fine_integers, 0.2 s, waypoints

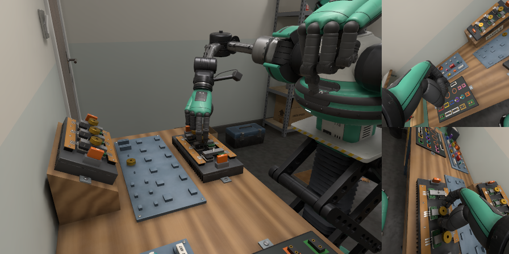R 427 -129 75, -1 -1 -100, 57 82 -2, 37, tips 15 21 124, 24 73 125, 7 73 126, -10 40 65, -22 39 60. L 431 243 306, 0 0 -100, -100 1 0, 0, tips 21 -44 81, 17 -48 125, 6 -43 74, -10 -40 66, -22 -38 60. Base. Camera 736 500 387, -36 -85 -38, -92 39 0
42748,-12937,7470,-9311,-29981,242,3655,1496,2103,12434,2358,7252,12501,655,7264,12557,-968,3982,6532,-2153,3874,5954,43127,24277,30550,-22048,22355,-36,0,2077,-4367,8056,1716,-4794,12458,608,-4326,7412,-993,-4000,6648,-2242,-3841,5995,0,0,0

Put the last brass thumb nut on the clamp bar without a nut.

49240,-13884,9577,-5926,-31241,-151,3630,1531,2064,12431,2377,7231,12499,653,7299,12554,-969,4064,6562,-2135,3874,5958,43092,24193,30584,-21958,22453,-116,0,2116,-4384,8048,1705,-4801,12466,606,-4326,7403,-991,-4001,6639,-2241,-3842,5987,33,54,3
